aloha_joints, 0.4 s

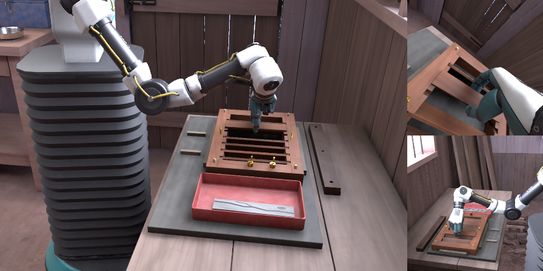R joints 32 17 87 54 -105 -65, 514 -237 68, 0 0 -100, 21 98 0, 38, tips 14 19 124, 23 72 125, 6 72 126, -10 43 56, -22 42 51. Torso joints 337. Base. Camera 247 -1334 603, 9 88 -46, 100 -9 1
[0.567, 0.293, 1.515, 0.940, -1.829, -1.130, 0.39, 0.014, 0.019, 0.124, 0.023, 0.072, 0.125, 0.006, 0.072, 0.126, -0.010, 0.043, 0.056, -0.022, 0.042, 0.051, 0.337, 0.000, 0.000, 0.000]

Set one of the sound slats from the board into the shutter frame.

[0.550, 0.365, 1.488, 1.120, -1.758, -1.140, 0.48, 0.015, 0.016, 0.124, 0.023, 0.076, 0.125, 0.006, 0.077, 0.125, -0.010, 0.042, 0.058, -0.022, 0.041, 0.054, 0.337, 0.000, 0.000, 0.000]
